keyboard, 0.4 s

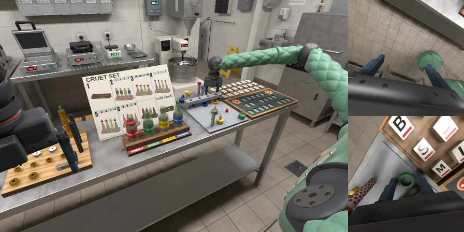R 245 525 1063, 0 100 0, 99 0 -13, 55. L -235 259 191, 0 100 0, 77 0 64, 110. Base. Camera 1402, 0 54 84, 100 0 0

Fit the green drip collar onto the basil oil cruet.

R> x24
